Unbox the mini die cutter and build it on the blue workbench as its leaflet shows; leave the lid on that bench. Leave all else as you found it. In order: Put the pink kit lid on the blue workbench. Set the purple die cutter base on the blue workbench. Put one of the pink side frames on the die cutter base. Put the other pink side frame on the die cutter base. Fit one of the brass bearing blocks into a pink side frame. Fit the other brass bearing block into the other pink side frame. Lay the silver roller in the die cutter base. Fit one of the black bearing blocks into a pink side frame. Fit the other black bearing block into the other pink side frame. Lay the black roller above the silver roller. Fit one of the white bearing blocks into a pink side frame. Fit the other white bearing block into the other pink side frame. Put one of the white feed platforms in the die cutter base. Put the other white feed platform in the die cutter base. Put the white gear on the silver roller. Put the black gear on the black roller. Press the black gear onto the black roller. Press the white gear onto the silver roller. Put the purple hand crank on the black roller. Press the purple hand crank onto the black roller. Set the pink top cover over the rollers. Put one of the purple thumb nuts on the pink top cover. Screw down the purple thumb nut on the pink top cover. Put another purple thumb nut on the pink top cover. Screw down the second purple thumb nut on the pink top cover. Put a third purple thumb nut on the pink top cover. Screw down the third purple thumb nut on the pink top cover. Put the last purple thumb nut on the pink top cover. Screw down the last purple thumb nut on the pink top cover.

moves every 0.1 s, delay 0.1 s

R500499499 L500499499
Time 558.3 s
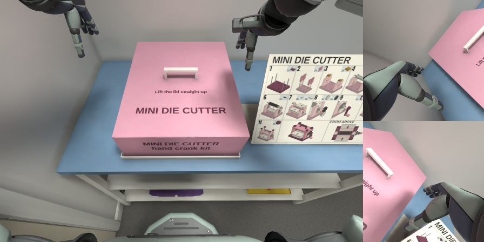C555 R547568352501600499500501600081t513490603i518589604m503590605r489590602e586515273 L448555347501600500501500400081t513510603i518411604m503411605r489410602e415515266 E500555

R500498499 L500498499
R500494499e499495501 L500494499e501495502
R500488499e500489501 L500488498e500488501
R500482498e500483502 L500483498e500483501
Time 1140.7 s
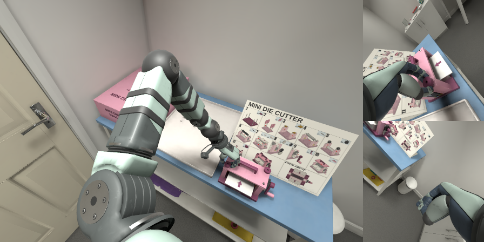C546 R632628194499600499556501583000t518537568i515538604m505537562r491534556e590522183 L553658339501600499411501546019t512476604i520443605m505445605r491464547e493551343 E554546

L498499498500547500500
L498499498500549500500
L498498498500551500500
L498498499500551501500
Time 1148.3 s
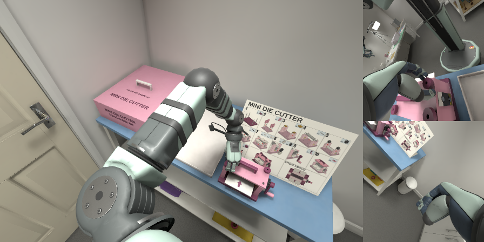C546 R632628194499600499556501583000t518537568i515538604m505537562r491534556e589522183 L552658339501600499478501597034t513484604i520437606m505437605r491466555e510557338 E554546

L499499499500446500500
L500499499500447500500
L500500499500448500500e464494509
L499500500500450500500
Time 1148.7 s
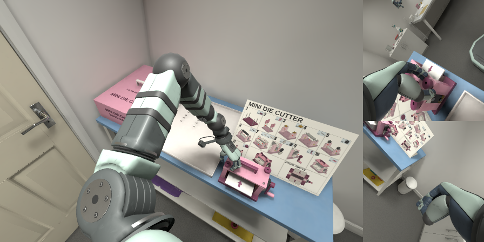C546 R632628194499600499556501583000t518537568i515538604m505537562r491534556e590522183 L552658339500600499415501552034t513484604i520437606m505437605r491466555e493552344 E554546

L499500500500452500500
L499500500500453500500
L500499500500454500500
L500499500500460500500
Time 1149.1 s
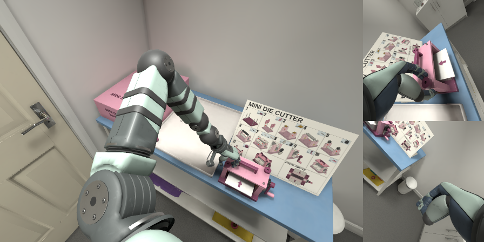C546 R632628194499600499556501583000t518537568i515538604m505537562r491534556e590522183 L552658339500600498401499484034t513484604i520437606m505437605r491466555e488551344 E554546

L500499500501465500500
L499500500501469500500
L499500500500473500500
L500499501500475500500e525499492
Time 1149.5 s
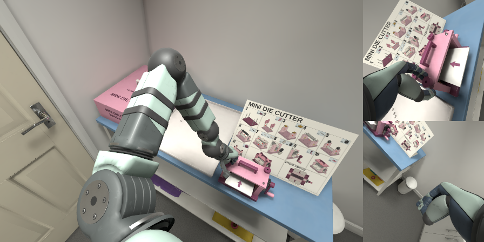C546 R632628194499600499556501583000t518537568i515538604m505537562r491534556e590522183 L552658339500600499419499442034t513484604i520437606m505437605r491466555e497549342 E554546

L499499501500476500500t500499500i500503499m500501500
L499499500500477500500t500495500i500506499m500504500
L499499500500477500500i500505500
L499499500500475500500t500496500i500504500m500504500
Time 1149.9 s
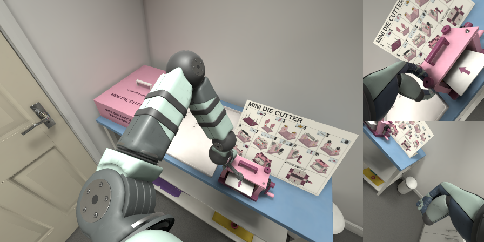C546 R632628194499600499556501583000t518537568i515538604m505537562r491534556e590522183 L552658339500600498443499418027t513481604i520442605m505440605r491466555e508550337 E554546

L499499500501474500500t500496500i500499500m500504500
L499499500501481500500m500504500
L499499500500491500500t500496500m500504500
L498500500500506500500t500501500m500505500
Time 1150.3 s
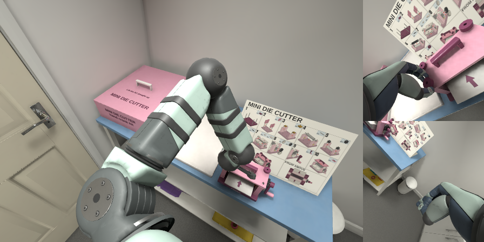C546 R632628194499600499556501583000t518537568i515538604m505537562r491534556e589522184 L552658339500600499467499406023t512478605i520441605m505444605r491466555e517551332 E554546

L498500500500519500500t500498499m500501499
L498500500500523500500t501494499i500503500m500502499r500500499
L498500500499523499500t501493499r500500497
L499500500499522499500t500495499i500502500
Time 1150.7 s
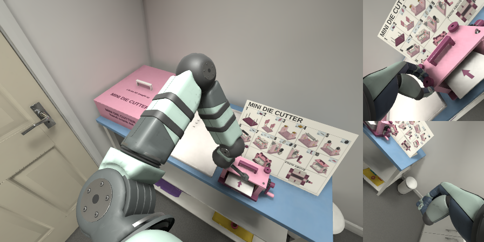C546 R632628194499600499556501583000t518537568i515538604m505537562r491534556e590522183 L552658339500600499440499420021t513477604i520442605m505445605r491466554e508549337 E554546

L500500499500522500500m500502499
L500500499500522500500t499494498i500502499m500503499r500500498
L499500499500522500500t499493498i500503499m500504499r500500498e473505511
L499500499500524499500r500500498
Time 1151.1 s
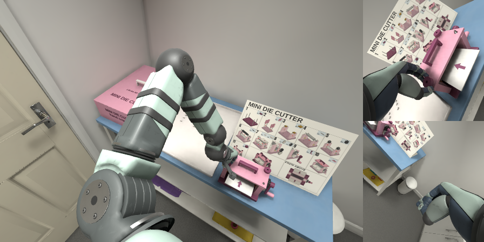C546 R632628194499600499556501583000t518537568i515538604m505537562r491534556e590522183 L552658339500600499418499442020t513476604i520442605m505445605r491466551e496550342 E554546

L499500499500526499500i499504500r500500498
L499500498500530500500t501492499m500505499r500499498
L499500498500534500500t501492498i499504499r500499498
L499500498500539500500t501491498
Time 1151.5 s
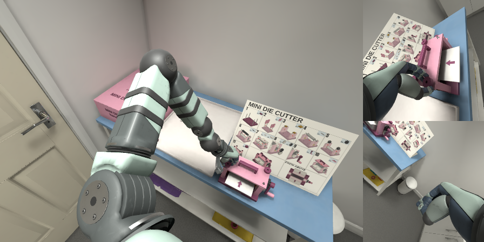C546 R632628194499600499556501583000t518537568i515538604m505537562r491534556e590522183 L552658339500600499402500482020t512476604i519442605m505445605r491466549e488551344 E554546

L499500498500543500500t501490498i500505499m500506498r500499499
L499500498501544500500t501489497r500499499
L499499498501545500500
L499499498500547500500r500499499
